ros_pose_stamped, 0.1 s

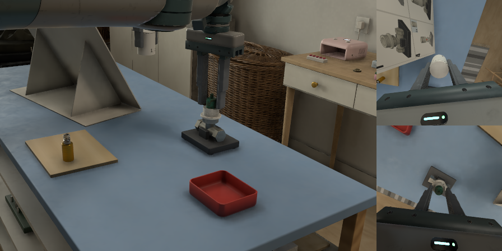R 766 28 109, 0 0 -100, -35 94 0, 40. L 756 327 198, 0 0 -100, 94 33 0, 49. Camera 138 -801 457, 52 77 -37, 83 -55 3
right_pose: {position: {x: 0.7663, y: 0.0278, z: 0.1093}, orientation: {x: 0.179, y: -0.984, z: 0.000, w: 0.003}}
right_gripper: {position: 0.0400}
left_pose: {position: {x: 0.7564, y: 0.3267, z: 0.1976}, orientation: {x: -0.577, y: -0.817, z: -0.001, w: 0.001}}
left_gripper: {position: 0.0489}

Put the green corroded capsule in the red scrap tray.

right_pose: {position: {x: 0.7653, y: 0.0274, z: 0.1100}, orientation: {x: 0.179, y: -0.984, z: 0.000, w: 0.002}}
left_pose: {position: {x: 0.7563, y: 0.3266, z: 0.1979}, orientation: {x: -0.577, y: -0.817, z: -0.001, w: 0.001}}
left_gripper: {position: 0.0391}
